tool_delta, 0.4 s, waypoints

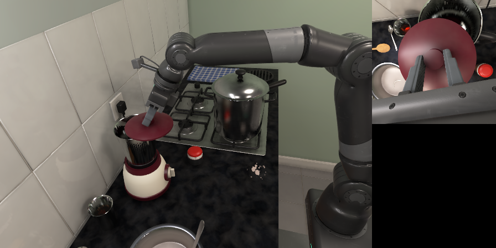R -137 393 579, -50 86 6, 13 0 99, 33. Camera 729, -4 59 81, 100 7 0

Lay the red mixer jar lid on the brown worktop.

R415453481503499495469
